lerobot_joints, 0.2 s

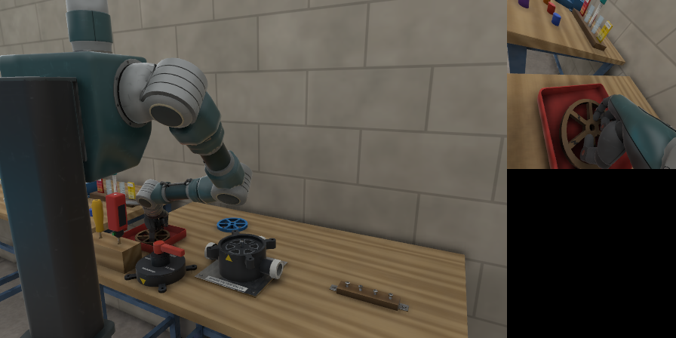R joints 46 5 -91 79 14 -58 65, 459 191 8, -1 0 -100, 88 47 -1, 16, tips 17 25 107, 17 67 108, 6 45 62, -10 43 56, -22 42 51. Torso joints 840. Base. Camera -512 -499 538, 92 30 -24, 30 -95 -1
{"j1.pos": 45.7, "j2.pos": 4.9, "j3.pos": -91.2, "j4.pos": 79.3, "j5.pos": 13.7, "j6.pos": -58.1, "j7.pos": 64.5, "grip.pos": 16, "thumb_x.pos": 16.8, "thumb_y.pos": 25.3, "thumb_z.pos": 106.7, "index_x.pos": 17.1, "index_y.pos": 67.3, "index_z.pos": 108.2, "middle_x.pos": 6.3, "middle_y.pos": 44.7, "middle_z.pos": 62.4, "ring_x.pos": -10.1, "ring_y.pos": 43.1, "ring_z.pos": 55.8, "little_x.pos": -21.8, "little_y.pos": 41.7, "little_z.pos": 51.2, "t1.pos": 840.3, "forward.pos": 0.0, "left.pos": 0.0, "turn_left.pos": 0.0}

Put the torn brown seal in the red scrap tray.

{"j1.pos": 45.5, "j2.pos": 5.0, "j3.pos": -91.3, "j4.pos": 79.2, "j5.pos": 13.3, "j6.pos": -57.8, "j7.pos": 64.7, "grip.pos": 16, "thumb_x.pos": 16.3, "thumb_y.pos": 24.8, "thumb_z.pos": 106.7, "index_x.pos": 17.1, "index_y.pos": 67.3, "index_z.pos": 108.2, "middle_x.pos": 6.4, "middle_y.pos": 44.7, "middle_z.pos": 62.3, "ring_x.pos": -10.2, "ring_y.pos": 43.4, "ring_z.pos": 55.6, "little_x.pos": -21.4, "little_y.pos": 41.7, "little_z.pos": 51.2, "t1.pos": 840.3, "forward.pos": -0.1, "left.pos": 0.1, "turn_left.pos": 0.0}
